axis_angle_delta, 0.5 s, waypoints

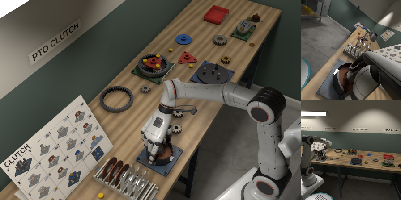R 473 227 42, -4 2 -100, -31 95 3, 83, tips 22 -5 176, 21 136 178, 9 63 107, -14 57 93, -30 55 84. Base. Camera -159 778 1275, 53 -42 -73, -62 -78 0

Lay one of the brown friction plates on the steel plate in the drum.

position: 0.0 0.1 1.6; rotation: 0.27 -0.96 -0.10 0.1; gripper: 7.5; thumb: 0.0 0.8 0.1; index: 0.1 -0.3 0.1; middle: 0.0 -0.2 -0.2; ring: 0.0 0.0 -0.2; little: 0.0 0.1 -0.2
base: 0.0 0.0 0.0
